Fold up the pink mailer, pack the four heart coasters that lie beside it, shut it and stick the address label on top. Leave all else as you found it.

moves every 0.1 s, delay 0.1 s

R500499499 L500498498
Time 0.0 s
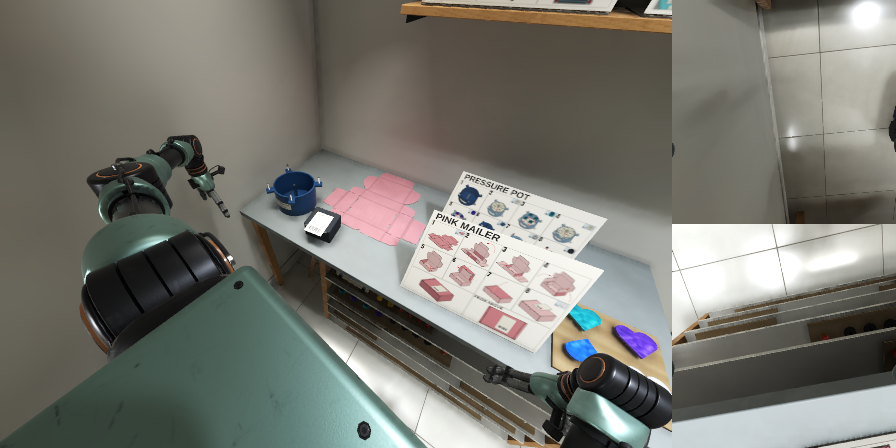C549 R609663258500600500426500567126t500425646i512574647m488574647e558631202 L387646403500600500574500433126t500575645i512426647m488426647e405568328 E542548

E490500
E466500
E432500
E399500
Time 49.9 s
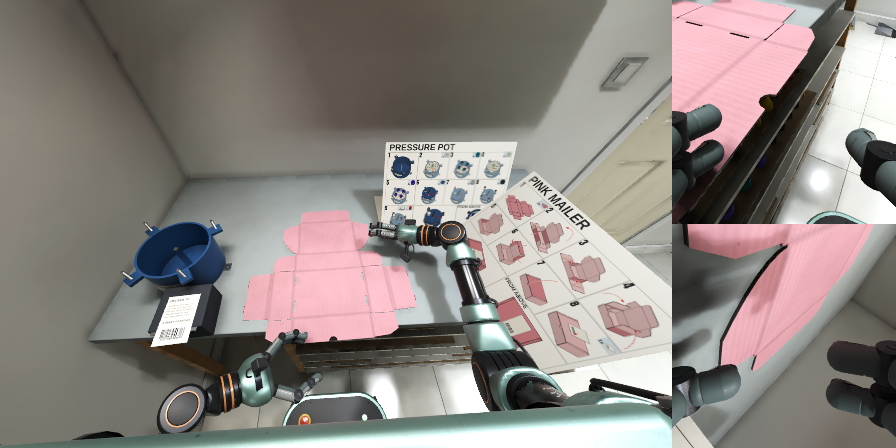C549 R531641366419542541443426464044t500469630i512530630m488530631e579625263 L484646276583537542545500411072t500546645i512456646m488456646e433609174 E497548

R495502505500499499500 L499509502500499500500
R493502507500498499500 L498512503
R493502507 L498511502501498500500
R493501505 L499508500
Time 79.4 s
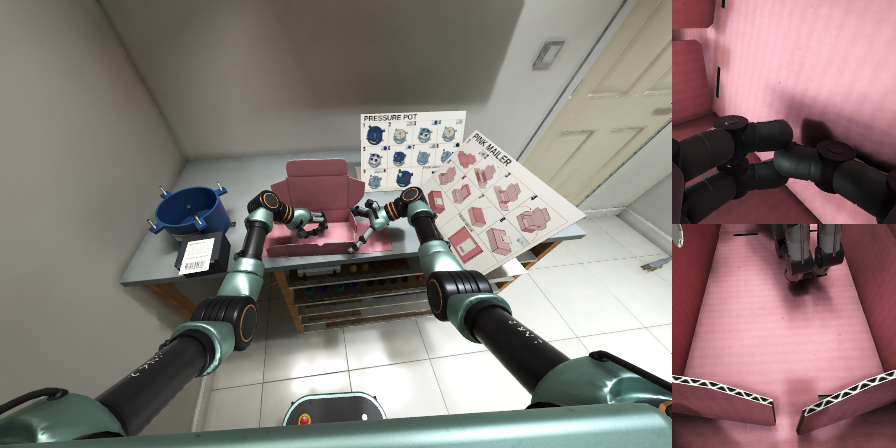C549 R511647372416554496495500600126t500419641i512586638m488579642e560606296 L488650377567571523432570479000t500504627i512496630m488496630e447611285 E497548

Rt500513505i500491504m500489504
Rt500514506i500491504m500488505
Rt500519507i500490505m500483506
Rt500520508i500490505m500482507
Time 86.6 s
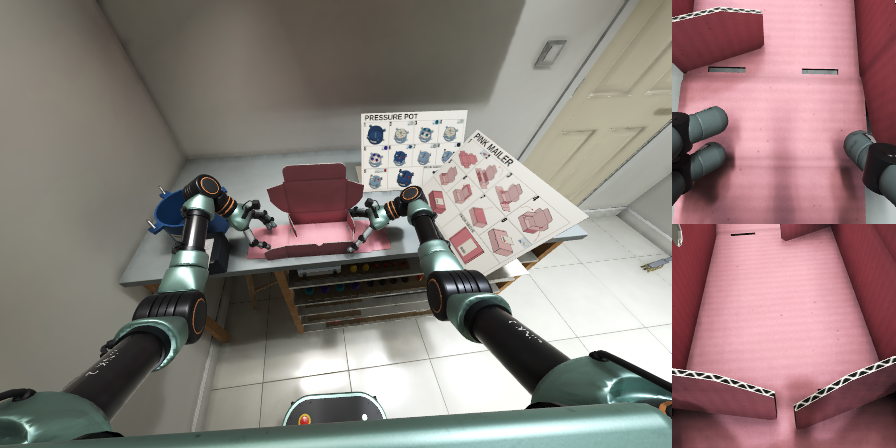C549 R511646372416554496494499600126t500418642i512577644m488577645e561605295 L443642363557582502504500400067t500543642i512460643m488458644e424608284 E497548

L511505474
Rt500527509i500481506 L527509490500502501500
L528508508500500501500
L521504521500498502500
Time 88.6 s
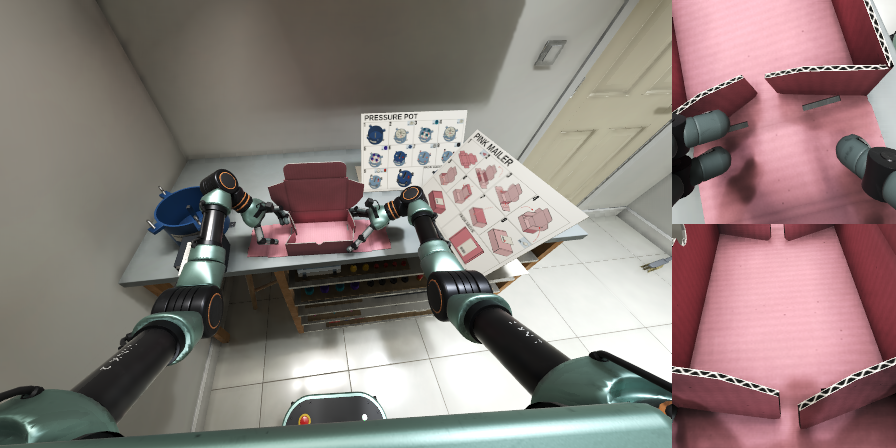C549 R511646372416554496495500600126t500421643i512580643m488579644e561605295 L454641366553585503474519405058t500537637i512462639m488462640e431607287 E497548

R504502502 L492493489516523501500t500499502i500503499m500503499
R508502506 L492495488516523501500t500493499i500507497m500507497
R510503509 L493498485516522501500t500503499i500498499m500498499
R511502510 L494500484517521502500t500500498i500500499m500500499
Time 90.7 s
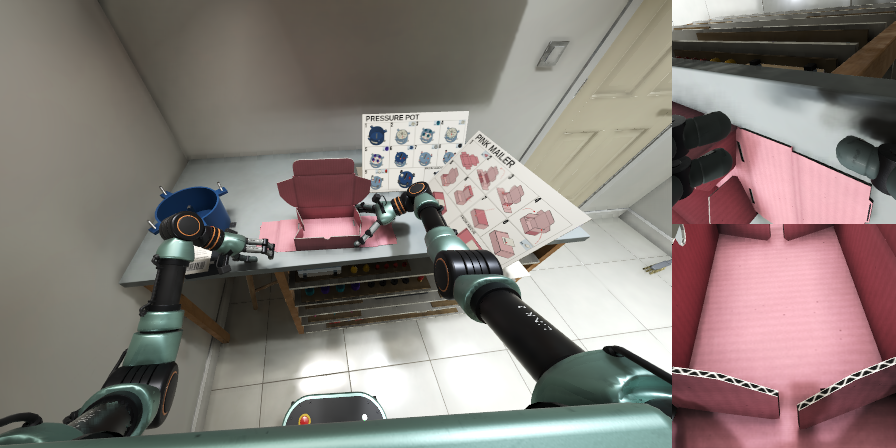C549 R517646377416554496496500600126t500421643i512579643m488578644e564597301 L445643343557580520418556508057t500538635i512464637m488463637e414623256 E497548

R503502491 L502500495500501500500 B506497504
R502502493 L501499496 B504498503
hold
R501502497500500499500
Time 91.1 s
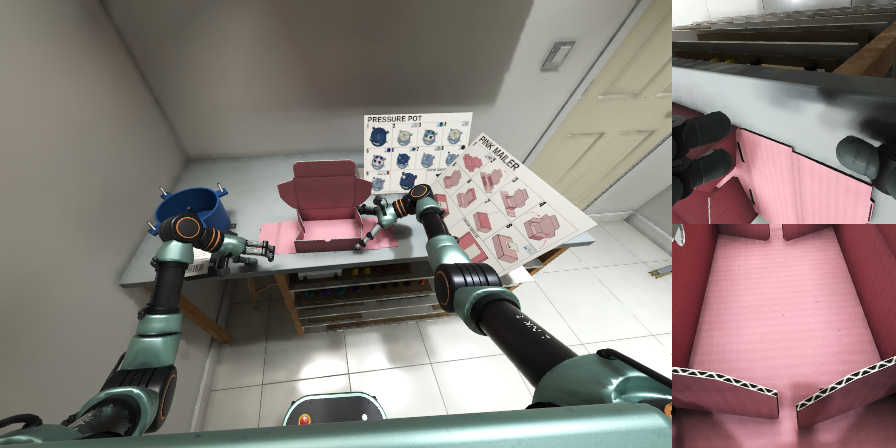C549 R517646375416554497497500600126t500420643i512578643m488578645e564602297 L445643341557580519418556509057t500538635i512464637m488463637e414623255 E497548

hold
hold
hold
R501500497
R502500495
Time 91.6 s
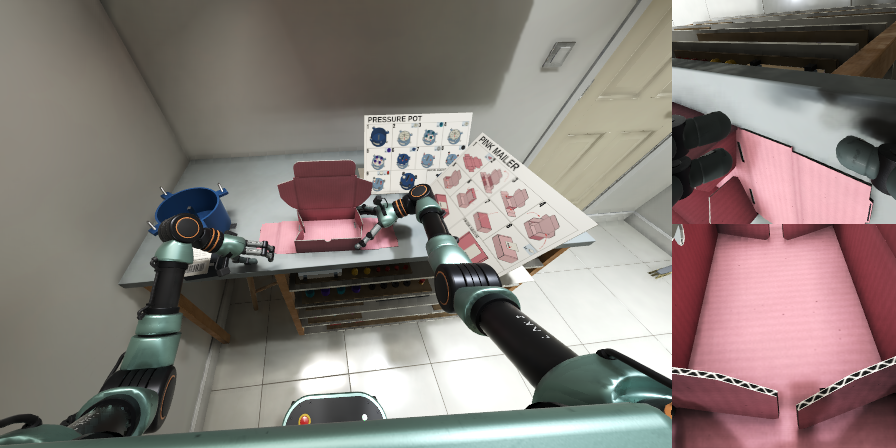C549 R517646375416554497497500600126t500420643i512578643m488578645e564602297 L445643341557580519418556509057t500538635i512464637m488463637e414623255 E497548

hold
R502501496
hold
hold
R501497495493500500500 L498505499
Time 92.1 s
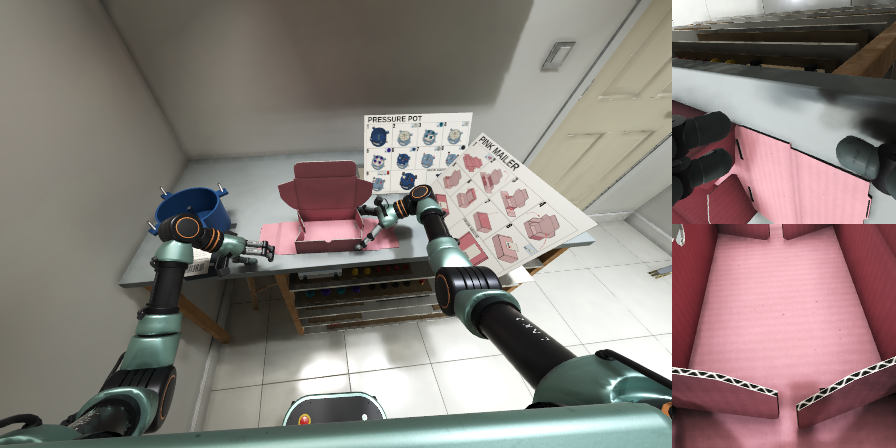C549 R518646374416554497497500600126t500420643i512578643m488578645e565604296 L445643341557580519418556509057t500538635i512464637m488463637e414623255 E497548

R501493491487500499500 L497509499500499500500
R501491489484500499500t500525508m500474507 L497508500
R501492489484500499500 L499505504
R501495492 L500502516
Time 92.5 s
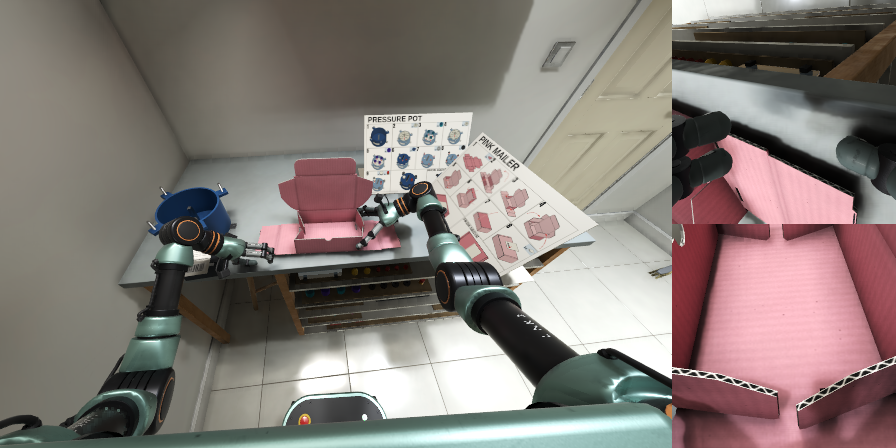C549 R518644372416554490497513599126t500420643i512578643m488578645e565601298 L444646341557580519418556508057t500538635i512464637m488463637e414623254 E497548

R500498496495499500500 L502500526
R500500498 L504498526
R500501498500500500500 L504498519
R500504500506500500500 L503498514
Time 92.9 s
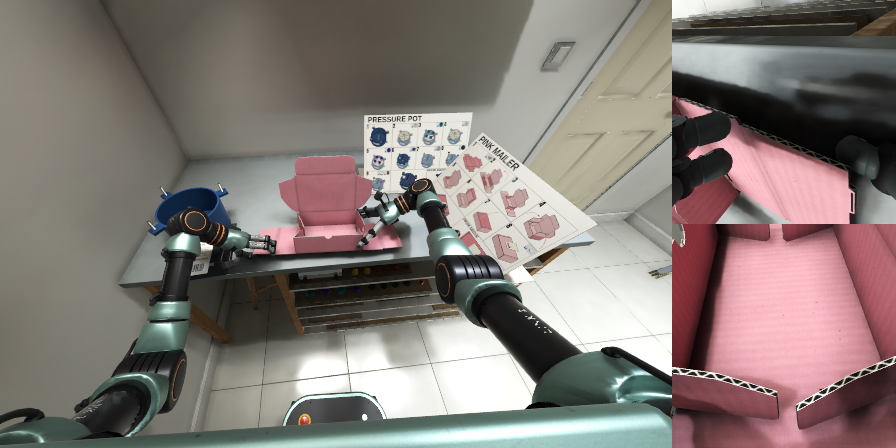C549 R518642370416553485497522597126t500420642i512578643m488577645e564599299 L445647351557580519418557508057t500538635i512464637m488463637e418621263 E497548

R500507504511500500500 L502496515
R500509507514500500500 L503498517500499501500
R500510508515500500500 L505499519500499502500t500498497i500503496m500503496
R500507505510500500500 L507489517500499503500t500497498i500501500m500501500
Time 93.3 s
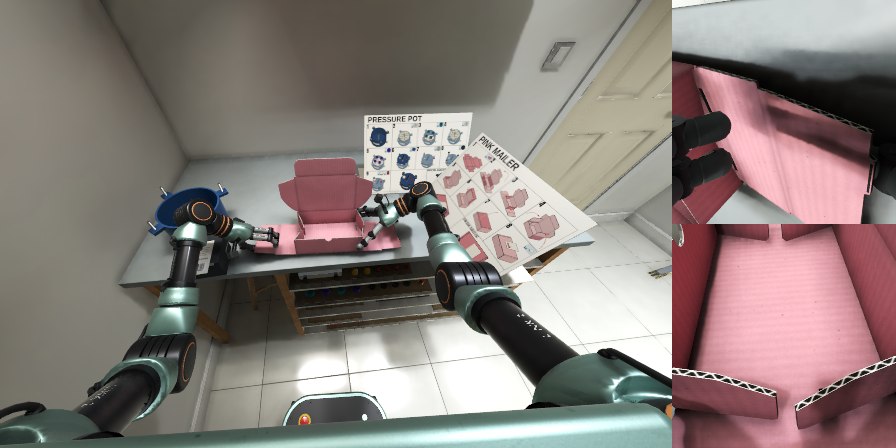C549 R518645372416554493497509600126t500419642i512578644m488577645e565602298 L446646357557580519418556508057t500538636i512464637m488463637e420619269 E497548

L508476514500499504500t500492497i500504500m500504500
L511468514500499505500t500486495i500509499m500509499
L517466514500499506500t500484494i500512497m500512497
L523468510500499506500t500483493i500514496m500514496
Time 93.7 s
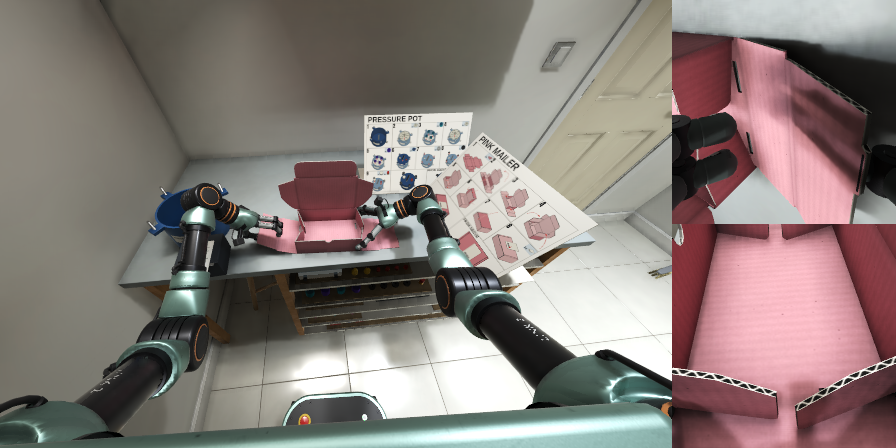C549 R518646374416555498497500600126t500420642i512578643m488577645e565604296 L449639363552583520415552507045t500531632i512469635m488468636e426615276 E497548

L528471505500499505500t500490497i500509498m500509498
L530478502t500503502i500501498m500501498
L532482501500500500500t500504503i500501498m500501498
L531489500500501498500
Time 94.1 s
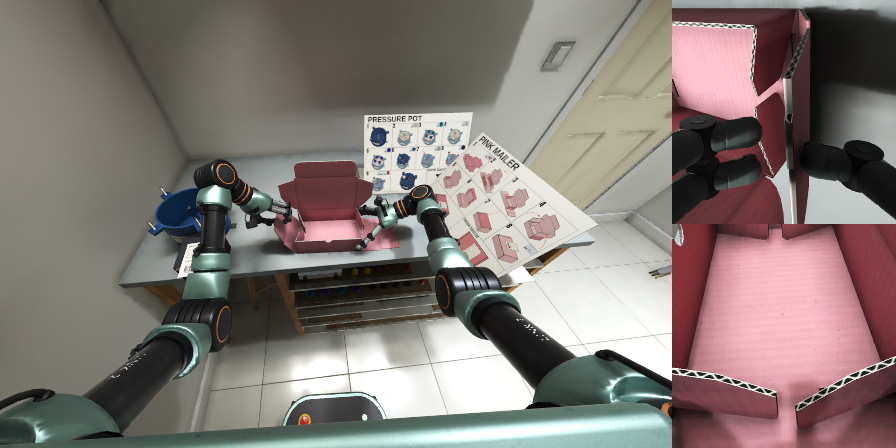C549 R518646374416555498497500600126t500420642i512578643m488577645e565604296 L459628367546586521412546506021t500518628i512481632m488480632e436611283 E497548

L531493501t500503501i500504500m500504500
L528498501500500498500t500497498i500503499m500503499
L525500501
L515501499t500494498i500502499m500502499
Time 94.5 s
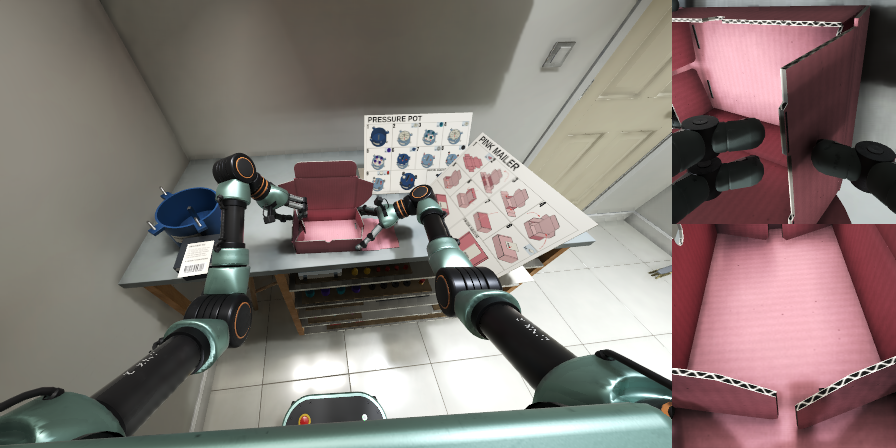C549 R518646374416555498497500600126t500420642i512578643m488577645e565604296 L472625367548585520413548506023t500523630i512483630m488482631e446610284 E497548

L506500499
hold
Lt500497499i500502499m500502499
L502500499500501498500t500497499m500502499
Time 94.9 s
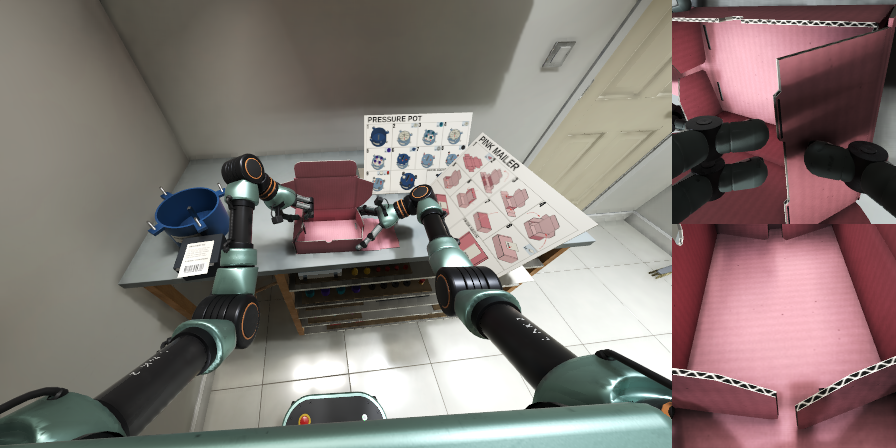C549 R518646374416555497497500600126t500420642i512578643m488577645e565604296 L475625368549585520413549506018t500519628i512484630m488484630e449610284 E497548

L510503499497501493500t500496499i500502500m500503499
L516507499493502487500t500499502i500498502m500498502
L516510499490502485500m500498502
L508510498490501487500i500498501
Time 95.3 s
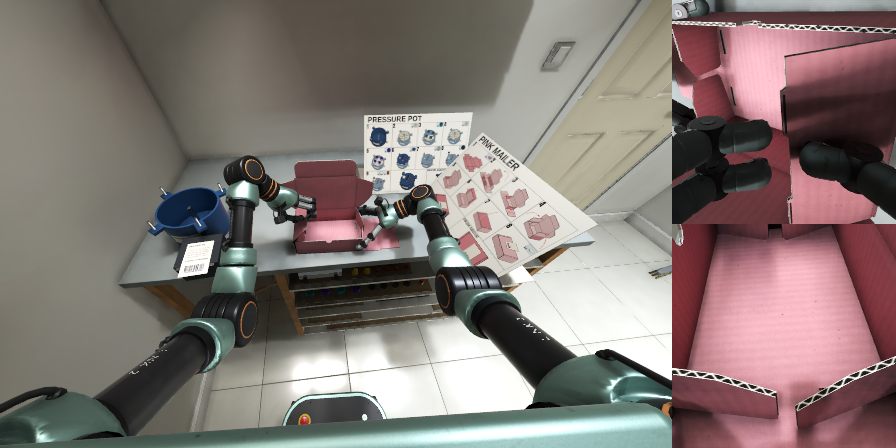C549 R518646374416555497497500600126t500420642i512578643m488577645e565604296 L479626367557581515418557505014t500517628i512486630m488486629e447609285 E497548

L498509497491500492500t500501502m500499500
L490509495492500496500
L486510494t500503502
L485510495498500501500t500507502i500497500m500497500
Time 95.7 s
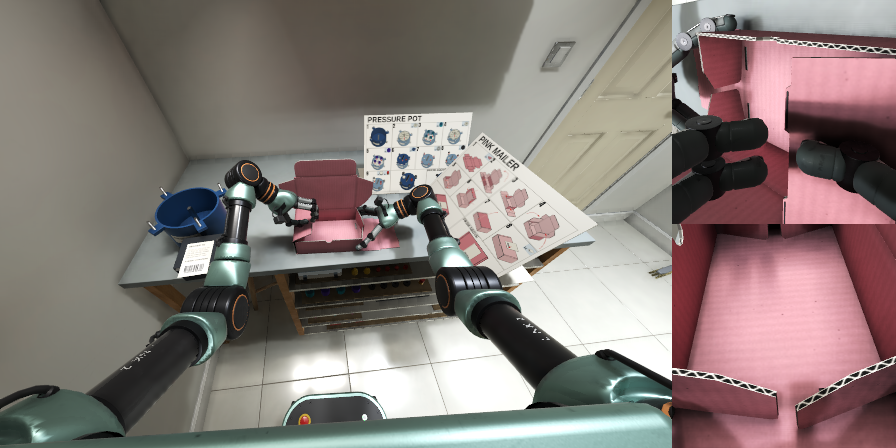C549 R518646374416555497497500600126t500420642i512578643m488577645e565604296 L480629367567574505426567498014t500515629i512484631m488484631e443607287 E497548

L486510496499500505500t500511503i500496500m500495500
L488510497499500508500t500511502i500496500m500496500
L489510497499500510500t500510502
L489509497499500512500t500511502i500497500m500498500
